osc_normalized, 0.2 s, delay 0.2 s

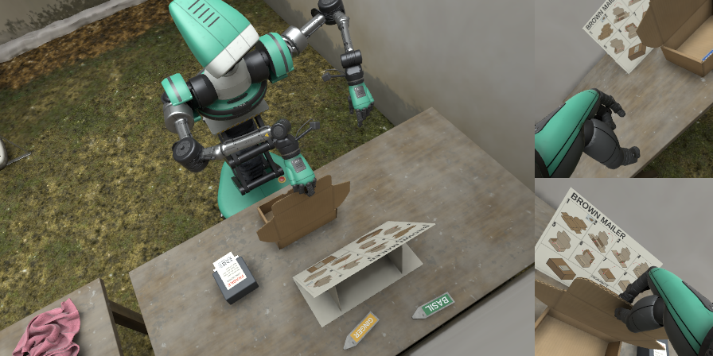R 632 20 1068, 11 -1 -99, 99 -3 12, 0, tips 15 39 124, 22 51 126, 9 52 125, -10 43 56, -22 42 50. L 418 354 997, 0 1 -100, -98 18 0, 36, tips 15 -12 124, 15 -82 126, 7 -44 74, -10 -41 66, -21 -39 60. Base. Camera 1131 -241 2049, -52 15 -84, 45 88 -13

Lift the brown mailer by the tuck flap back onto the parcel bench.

[0.005, 0.000, 0.002, 0.000, 0.000, 0.000, 1.00, 0.000, 0.000, 0.000, 0.000, 0.000, 0.000, 0.001, -0.016, -0.013, 0.000, 0.000, 0.000, 0.000, 0.000, 0.000, 0.000, 0.000, 0.000, 0.000, 0.000, 0.000, 0.25, 0.000, 0.000, 0.000, 0.000, 0.000, 0.000, 0.000, 0.000, 0.000, 0.000, 0.000, 0.000, 0.000, 0.000, 0.000, 0.000, 0.000, 0.000]
